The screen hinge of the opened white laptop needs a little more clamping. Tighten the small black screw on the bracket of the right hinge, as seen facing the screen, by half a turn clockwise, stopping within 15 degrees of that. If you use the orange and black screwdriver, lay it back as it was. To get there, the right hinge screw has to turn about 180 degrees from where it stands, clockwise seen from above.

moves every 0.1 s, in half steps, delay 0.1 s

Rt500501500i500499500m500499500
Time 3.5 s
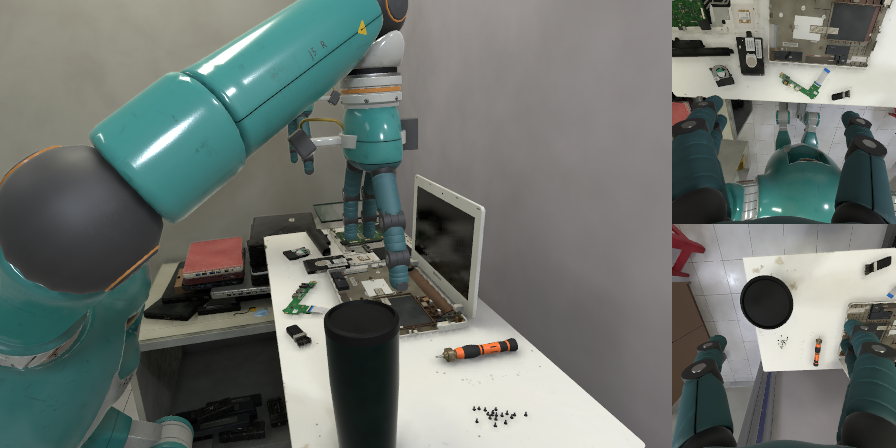C518 R507549363500600500480500598126t500425646i512574647m488574647e458525320 L480541472500600500520500402126t500575645i512426647m488426647e436518521

R512510500502494492500t500509500i500491500m500491500
R532524501506486482500t500512500i500488500m500488500e502528482
R554536499509476468500t500511499i500489499m500489499e499540470
R574544498511468452500t500508499i500490499m500490499
R582536496509464442500t500506500i500489500m500489500
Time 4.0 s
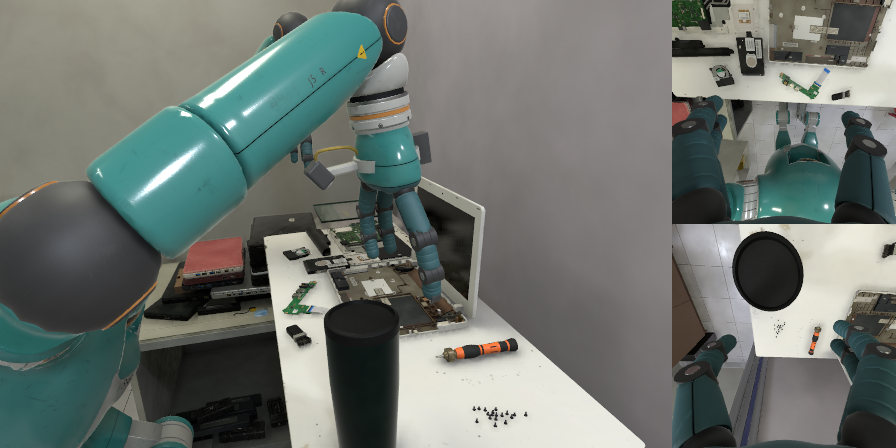C518 R519556364522597507464501593103t500439645i512559647m488559647e457532314 L480541472500600500520500402126t500575645i512426647m488426647e436518521

R580522494506466438500t500506500i500488500m500488500
R574504496502470436500t500506500i500488500m500488500
R570490496498474434500t500507500i500488500m500488500
R562470498498476434500t500508500i500488500m500488500
R554454503498480432500t500509500i500488500m500488500
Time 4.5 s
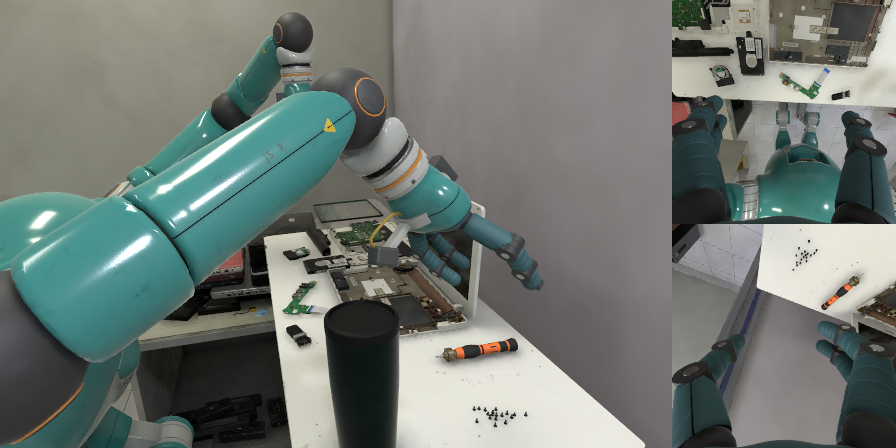C518 R540556363569569521447529580075t500449646i512541647m488541647e449541303 L480541472500600500520500402126t500575645i512426647m488426647e436518521

R544440511500482430500t500509500i500488500m500488500
R531428521504480430500t500509500i500488500m500488500
R517420532508476434500t500509500i500495500m500495500
R505416546510472436500t500511500i500495500m500495500
R490420564510464440500t500512500i500496500m500496500
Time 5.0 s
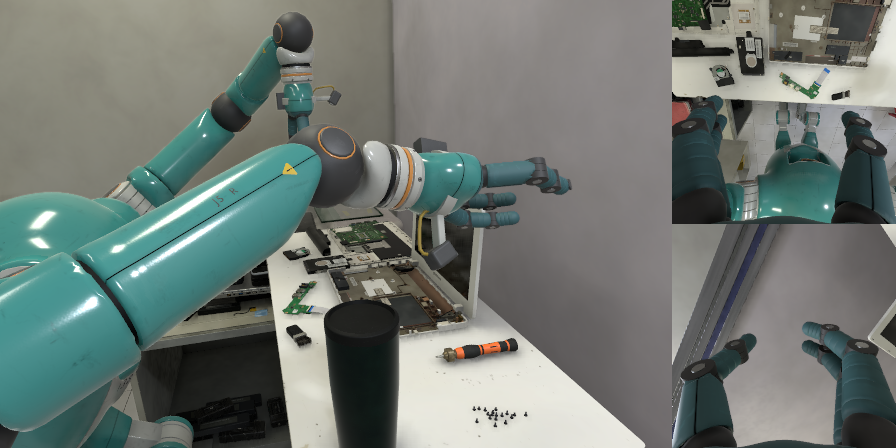C518 R548534370591515539459556572048t500463646i512528647m488528647e443545298 L480541472500600500520500402126t500575645i512426647m488426647e436518521

R474428579509456448500t500508500i500499500m500499500
R468450577505456460500t500507499i500493499m500493499
R472478561501464476500t500504500i500499500m500499500
R477494549496470486500t500507498i500495499m500495499
R479494547496472486500t500501500i500502500m500502500e512484512
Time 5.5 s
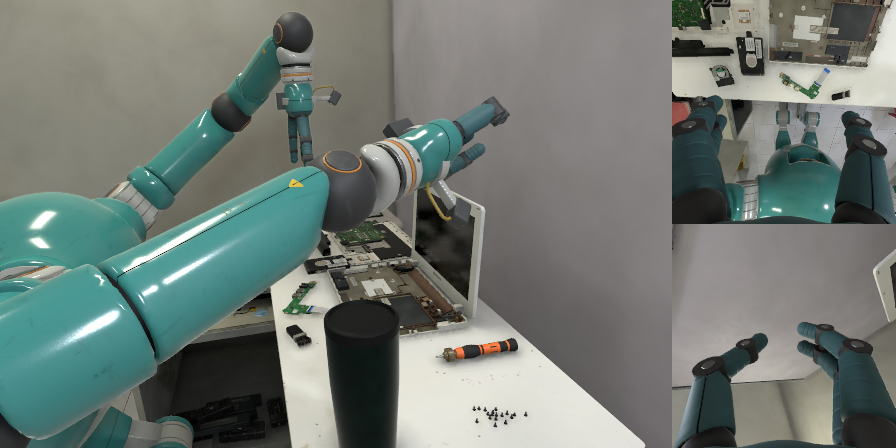C518 R541523389572488569455568559031t500475645i512523646m488523646e445545300 L480541472500600500520500402126t500575645i512426647m488426647e436518521

R477494549494470486500
R473508557488466488500
R470528563478462491500
R470540567472458493500e531480529
R470558569464456493500e543486537
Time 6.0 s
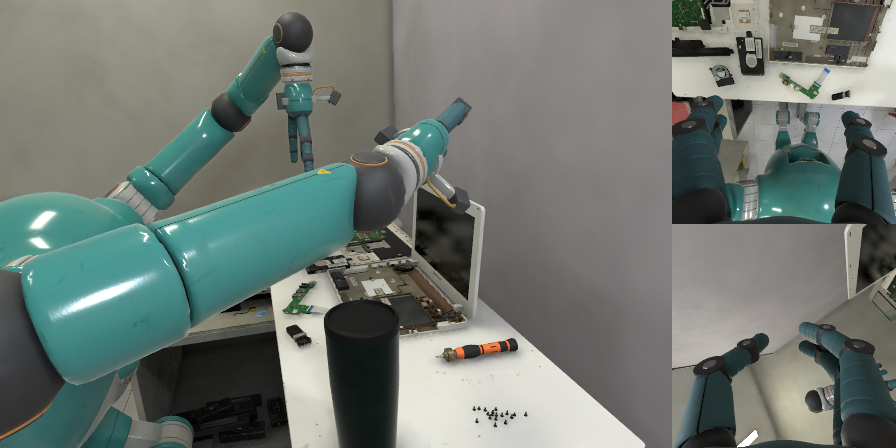C518 R532527406543493590447579531033t500474645i512524646m488524646e450538306 L480541472500600500520500402126t500575645i512426647m488426647e436518521

R472580569452454491500e551490545
R479584557446456489500e553490551
R487588542442460489500e553492555
R493584528440464486500e551490559
R502578514440468484500e542484561
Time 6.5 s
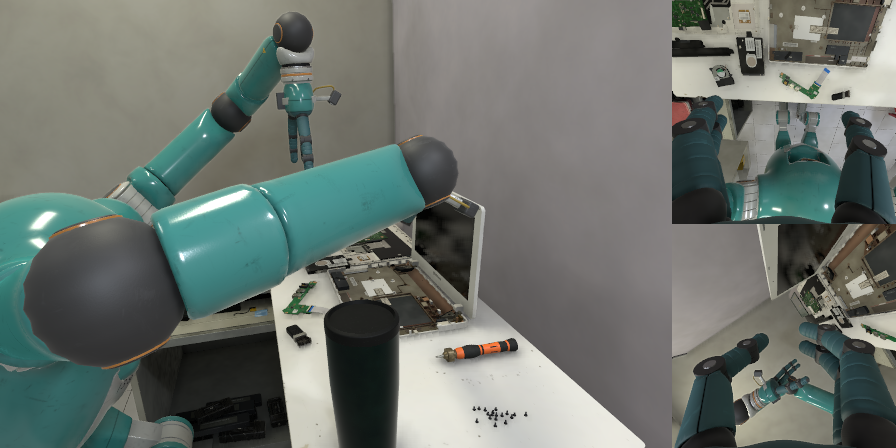C518 R527551420507538592455584469033t500474645i512524646m488524646e464535320 L480541472500600500520500402126t500575645i512426647m488426647e436518521

R506568502440468482500e540484565
R510556492440468480500
R512544482440468480500
R513528476440468480500e526480573
R515514470440468480500
